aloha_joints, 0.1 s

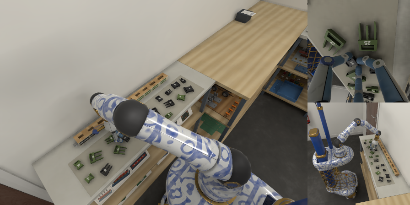R joints -33 56 -33 83 28 66 38, 525 99 12, -26 -7 -96, 69 -72 -14, 21, tips 0 -26 147, 2 1 143, -23 13 147. Torso joints 508. Base. Camera 101 283 793, 45 -45 -77, -73 -69 -2
[-0.578, 0.972, -0.579, 1.448, 0.488, 1.156, 0.672, 0.15, 0.000, -0.026, 0.147, 0.002, 0.001, 0.143, -0.023, 0.013, 0.147, 0.508, 0.000, 0.000, 0.000]

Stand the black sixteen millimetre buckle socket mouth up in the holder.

[-0.578, 0.971, -0.579, 1.449, 0.488, 1.155, 0.671, 0.13, 0.000, -0.022, 0.147, 0.002, 0.001, 0.143, -0.022, 0.013, 0.147, 0.508, 0.000, 0.000, 0.000]
